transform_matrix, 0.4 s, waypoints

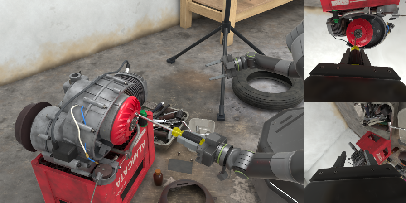R 619 23 311, 52 82 -23, -62 18 -77, 58. L 244 520 428, 96 29 2, -29 95 12, 31. Camera -334 1043 1117, 67 -47 -58, -60 -80 -4
right matrix: 0.590 -0.617 0.521 0.619 -0.539 0.179 0.823 0.023 -0.601 -0.766 -0.227 0.311; gripper: 0.058
left matrix: -0.013 -0.294 0.956 0.244 0.120 0.948 0.293 0.520 -0.993 0.118 0.023 0.428; gripper: 0.031

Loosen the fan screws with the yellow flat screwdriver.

right matrix: 0.590 -0.618 0.519 0.619 -0.535 0.182 0.825 0.023 -0.604 -0.765 -0.224 0.311
left matrix: 0.001 -0.263 0.965 0.243 -0.034 0.964 0.263 0.521 -0.999 -0.033 -0.008 0.429; gripper: 0.000
